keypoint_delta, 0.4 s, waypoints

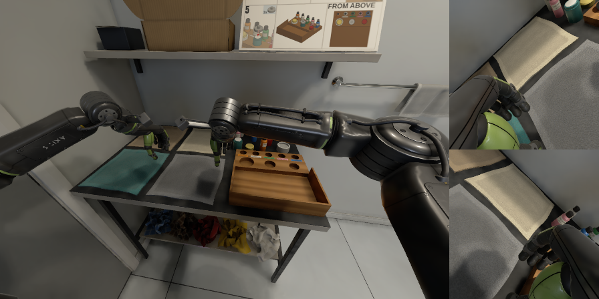R -26 326 411, -4 100 0, -6 0 100, 46, tips 15 16 124, 21 76 125, 4 78 125, -12 78 122, -28 86 110. L -233 321 436, 5 100 -1, -32 1 -95, 41, tips 15 -19 124, 21 -75 125, 4 -76 125, -12 -78 122, -28 -80 109. Base. Head 8 35. Camera 446, 0 58 81, 100 0 0

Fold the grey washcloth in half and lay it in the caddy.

R476567516499500496499500505t500500500i500500500m500499500r500500500l500493499 L510566515496501497503501504t500503500i500498500m500499500r500500500l500500500 B500500500 E500501
